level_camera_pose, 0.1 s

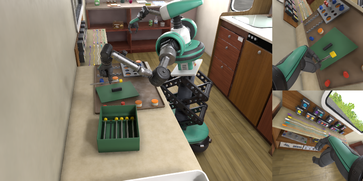R -25 599 1945, 0 100 -1, -97 0 25, 30, tips 15 25 124, 24 69 125, 7 69 125, -10 40 66, -21 39 60. L -157 638 1098, 8 97 -25, 30 -26 -92, 0, tips 15 -38 124, 16 -58 125, 7 -45 62, -10 -42 56, -22 -42 51. Base. Camera 779, 0 54 84, 100 0 0
R494650736500600499403500525030t500500500i500500500m500500500r500500500l500500500 L461659524508597475530474408000t500500500i500500500m500500500r500500500l500500500 B500500500

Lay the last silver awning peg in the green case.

L462659511514596477551473418000t501493498i501507498l501501500
